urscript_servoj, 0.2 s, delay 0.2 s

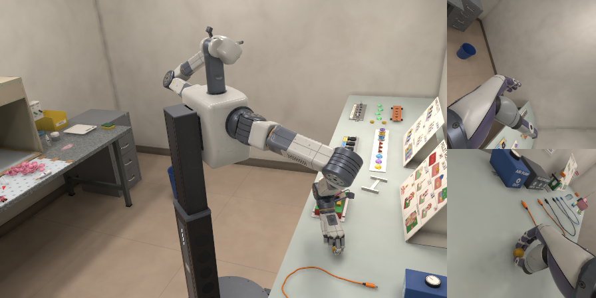R joints 71 67 -126 116 -131 85 -2, 292 -431 18, 1 0 -100, -34 -94 0, 17, tips 15 31 124, 24 62 125, 6 63 125, -10 41 58, -21 40 53. L joints 95 92 -39 144 -128 109 -9, 376 445 661, 99 10 3, 8 -93 36, 96, tips 15 12 123, 21 -106 124, 4 -106 125, -13 -107 122, -28 -104 102. Torso joints 793. Base. Camera -532 -1302 990, 37 83 -42, 89 -44 -8
servoj([1.2428, 1.1738, -2.2039, 2.0236, -2.2823, 1.4897, -0.0416]) # right
rq_move(211) # right
set_thumb([0.015, 0.031, 0.124]) # right
set_index([0.024, 0.062, 0.125]) # right
set_middle([0.006, 0.063, 0.125]) # right
set_ring([-0.010, 0.041, 0.058]) # right
set_little([-0.021, 0.040, 0.053]) # right
servoj([1.6575, 1.6122, -0.6813, 2.5113, -2.2321, 1.9030, -0.1626]) # left
rq_move(0) # left
set_thumb([0.015, 0.012, 0.123]) # left
set_index([0.021, -0.106, 0.124]) # left
set_middle([0.004, -0.106, 0.125]) # left
set_ring([-0.013, -0.107, 0.122]) # left
set_little([-0.028, -0.104, 0.102]) # left
set_torso([0.793])
set_base([0.000, 0.000, 0.0000])

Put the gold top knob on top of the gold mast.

servoj([1.3174, 1.1695, -2.1801, 2.1299, -2.2932, 1.5950, -0.1185]) # right
rq_move(249) # right
set_thumb([0.015, 0.042, 0.121]) # right
set_index([0.023, 0.058, 0.124]) # right
set_middle([0.006, 0.056, 0.123]) # right
set_ring([-0.010, 0.042, 0.057]) # right
set_little([-0.022, 0.042, 0.051]) # right
servoj([1.6554, 1.6136, -0.6836, 2.5097, -2.2342, 1.8989, -0.1621]) # left
set_base([0.000, 0.000, -0.0001])
